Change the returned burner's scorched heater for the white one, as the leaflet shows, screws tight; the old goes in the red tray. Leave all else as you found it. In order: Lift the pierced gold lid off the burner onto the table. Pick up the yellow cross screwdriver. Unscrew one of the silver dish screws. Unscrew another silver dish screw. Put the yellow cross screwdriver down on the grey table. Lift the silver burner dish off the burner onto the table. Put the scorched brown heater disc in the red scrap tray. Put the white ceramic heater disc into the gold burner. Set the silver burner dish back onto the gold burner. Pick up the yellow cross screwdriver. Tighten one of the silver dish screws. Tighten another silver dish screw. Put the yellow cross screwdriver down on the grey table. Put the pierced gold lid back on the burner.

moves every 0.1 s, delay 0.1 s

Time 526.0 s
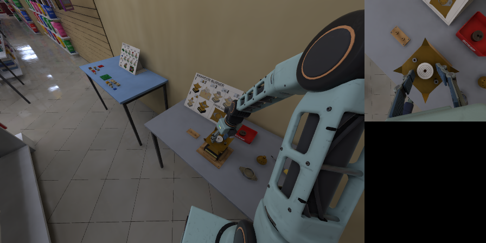C546 R550653364494598521596500527068e552518294

R500480498
R502473497500499500514
R504476496499498500500
R512483490498496499500
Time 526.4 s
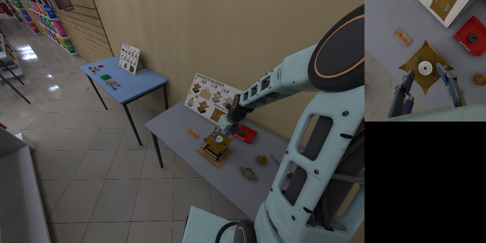C546 R551642363494598520596500530082e551513287

R524490479497492497500
R535495469496488497500
R541498464495487497500
R543502462494486497500
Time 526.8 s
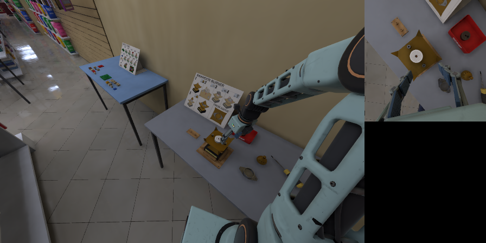C546 R564640351495599514590498543082e554511280

R543506461494485496500
R540514463494486497500
R538525466494487497500e522507503
R533536471495488498500
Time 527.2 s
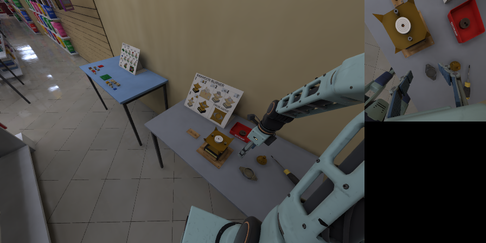C546 R582646336498600506579498562082e561512278

R526544477496490498500
R518545483497493498500
R511540489497495498500
R506527494499497499500
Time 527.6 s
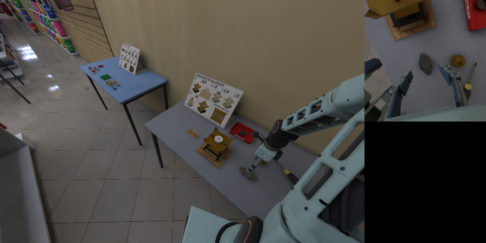C546 R591665328499600500571500571082e572520287

R503511498
R501502499
hold
hold
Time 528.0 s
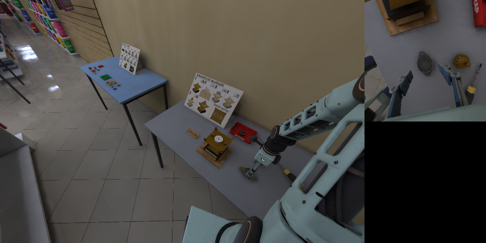C546 R592668327500600500570500571082e574522288

hold
R500509499
R500519500
R499524500
